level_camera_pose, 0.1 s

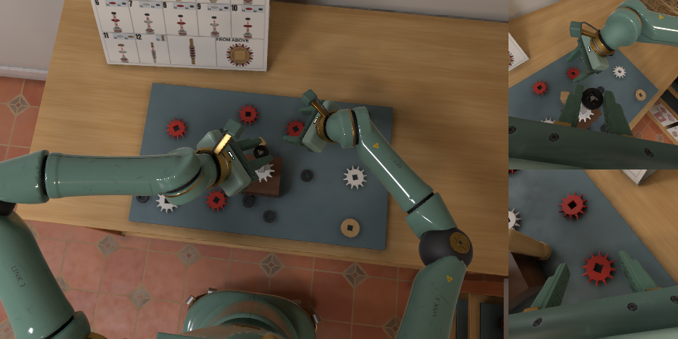R 82 1065 347, -49 82 29, 50 -2 87, 70. L -5 856 226, 60 71 37, 54 -1 -84, 29. Base. Camera 1125, -2 98 22, 100 2 0
R521766337451582529550498587070 L499714307560571537554499416029 B500500500

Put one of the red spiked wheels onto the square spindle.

R520766337 L499715307560571537554499416000
